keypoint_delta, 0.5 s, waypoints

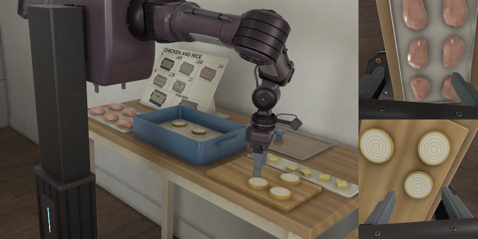R 241 489 1065, 0 100 0, -37 0 -93, 74. L -277 420 1666, 1 100 0, 84 -1 55, 110. Base. Camera 560, 1 31 95, 100 -2 0

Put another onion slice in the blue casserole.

R499540499 L500500500 B500500500
